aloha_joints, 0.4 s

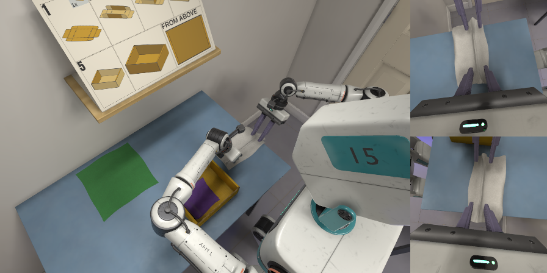R joints 76 77 -81 107 -72 72 -55, 412 -289 40, 3 44 -90, 99 -14 -4, 32. L joints 91 7 -97 86 -79 59 -21, 430 -135 49, -4 -42 -91, -99 11 0, 33. Torso joints 291. Base. Camera 184 331 969, 36 -41 -84, -73 -68 2
[1.594, 0.128, -1.702, 1.494, -1.385, 1.031, -0.365, 0.26, 1.318, 1.338, -1.419, 1.876, -1.259, 1.255, -0.959, 0.25, 0.291, 0.000, 0.000, 0.000]

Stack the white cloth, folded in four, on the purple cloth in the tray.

[1.668, 0.191, -1.652, 1.519, -1.338, 1.095, -0.328, 0.28, 1.323, 1.347, -1.396, 1.742, -1.108, 1.346, -0.934, 0.30, 0.291, 0.000, 0.000, 0.000]
